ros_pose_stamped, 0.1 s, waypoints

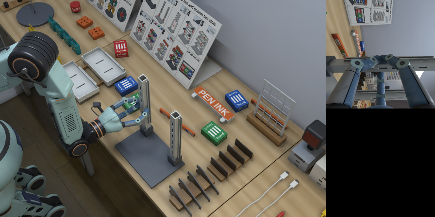R 451 -303 1020, 100 -5 3, -5 -50 86, 17, tips 0 -7 146, 6 1 145, -31 19 147. Base. Camera -11 -1009 2062, 39 48 -79, 77 -64 -1
pose: {position: {x: 0.4507, y: -0.3027, z: 1.0197}, orientation: {x: 0.614, y: 0.332, z: 0.611, w: 0.373}}
gripper: {position: 0.0172}
thumb: {thumb_x: 0.0000, thumb_y: -0.0070, thumb_z: 0.1457}
index: {index_x: 0.0063, index_y: 0.0014, index_z: 0.1453}
middle: {middle_x: -0.0312, middle_y: 0.0185, middle_z: 0.1469}
base: {forward: 0.0000, left: 0.0000, turn_left: 0.000}

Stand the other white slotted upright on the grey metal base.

pose: {position: {x: 0.4508, y: -0.3029, z: 1.0110}, orientation: {x: 0.612, y: 0.334, z: 0.613, w: 0.371}}
gripper: {position: 0.0030}
thumb: {thumb_x: 0.0000, thumb_y: 0.0088, thumb_z: 0.1359}
index: {index_x: -0.0135, index_y: -0.0074, index_z: 0.1312}
middle: {middle_x: -0.0067, middle_y: 0.0039, middle_z: 0.1369}
